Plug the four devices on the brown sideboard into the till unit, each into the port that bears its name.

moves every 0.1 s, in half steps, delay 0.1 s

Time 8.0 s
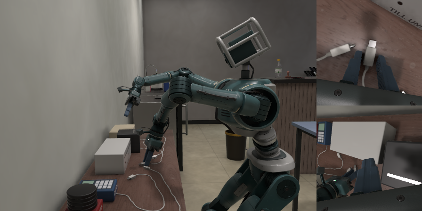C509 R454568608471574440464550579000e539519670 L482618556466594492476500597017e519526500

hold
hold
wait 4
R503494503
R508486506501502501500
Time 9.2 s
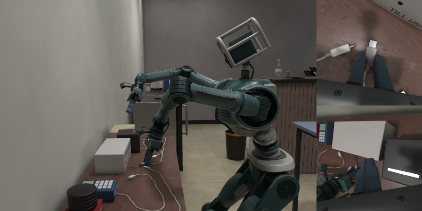C509 R459561610469575442464547580000e543515674 L482618556466594492476500597015e520526500

R540446523506504503500e546458518
R548444524506504503500e553460523
R555442526506504503500e560464524
R561444526504506502500e565468525
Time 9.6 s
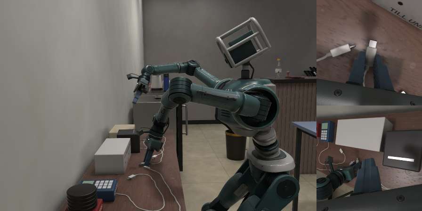C509 R469549616465576446466544583000e555506678 L482618556466594492476500597015e520526500

R567448523504506502500e569472526
R572452524503506503500e574478528
R574458519503506503500e575486527
R578462515501506501500e575492527
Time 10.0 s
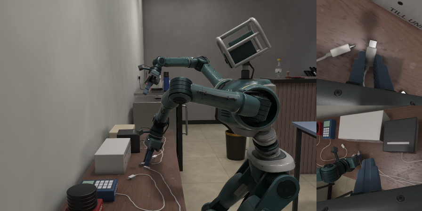C509 R484538620461577449469541586000e571502684 L482618556466594492476500597015e520526500

R580468511501506501500e575498527
R582476507500504503500e571506525
R579484504500502503500e567514523
R575490500500502503500e560520522
